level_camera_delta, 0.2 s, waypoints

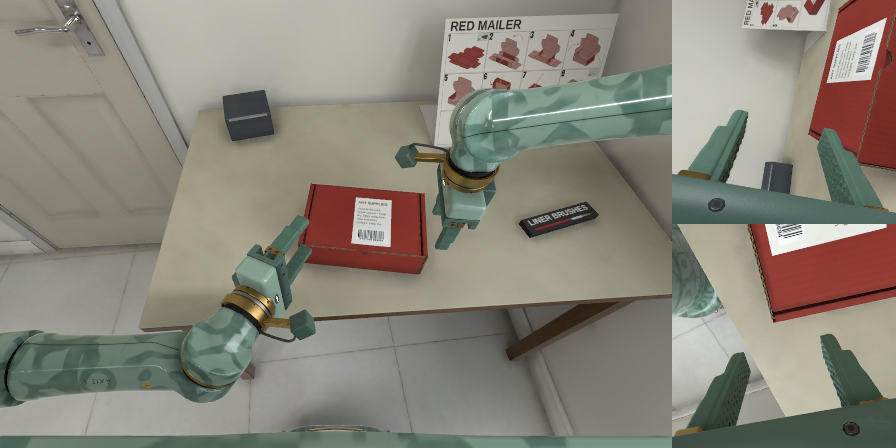R 178 456 316, -1 100 0, 11 0 99, 60. L -55 437 277, 44 14 89, 0 99 -15, 59. Base. Head 0 55. Camera 619, 0 82 57, 100 0 0

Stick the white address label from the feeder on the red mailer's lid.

R520494492500500500504 L500500500500500500500 B500500500 E501500
